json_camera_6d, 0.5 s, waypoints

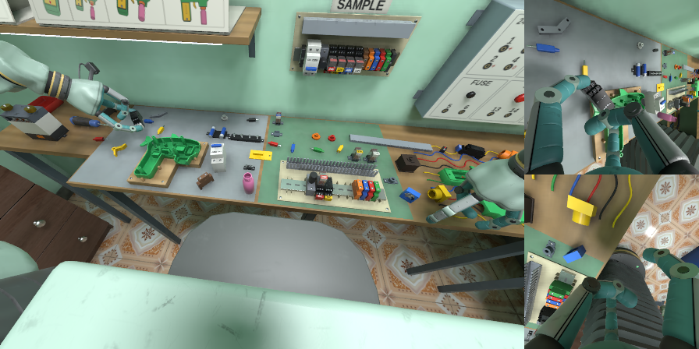R 434 80 420, 0 58 82, -13 81 -57, 78, tips 0 26 108, 50 29 147, -50 29 147. L -384 -185 566, 59 15 79, 65 -67 -36, 63, tips 0 -27 106, 42 -19 148, -41 -19 148. Base. Head 7 55. Camera 470, 0 -58 -82
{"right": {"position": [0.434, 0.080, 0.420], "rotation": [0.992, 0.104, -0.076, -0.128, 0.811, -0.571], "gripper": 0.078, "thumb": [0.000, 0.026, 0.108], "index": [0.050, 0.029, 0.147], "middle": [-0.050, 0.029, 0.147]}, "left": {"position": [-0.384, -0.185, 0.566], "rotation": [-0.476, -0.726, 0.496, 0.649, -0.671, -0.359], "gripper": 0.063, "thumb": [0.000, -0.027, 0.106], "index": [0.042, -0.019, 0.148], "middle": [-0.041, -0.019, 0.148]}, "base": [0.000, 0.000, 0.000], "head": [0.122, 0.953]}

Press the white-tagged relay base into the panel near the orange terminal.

{"right": {"position": [0.435, 0.079, 0.421], "rotation": [0.992, 0.104, -0.076, -0.128, 0.811, -0.571], "gripper": 0.079, "thumb": [0.000, 0.026, 0.105], "index": [0.050, 0.028, 0.147], "middle": [-0.050, 0.029, 0.147]}, "left": {"position": [-0.191, -0.142, 0.518], "rotation": [-0.306, -0.768, 0.563, 0.733, -0.567, -0.376], "gripper": 0.048, "thumb": [0.000, -0.027, 0.106], "index": [0.024, -0.015, 0.145], "middle": [-0.022, -0.016, 0.144]}, "base": [0.000, 0.000, 0.000], "head": [0.122, 0.953]}
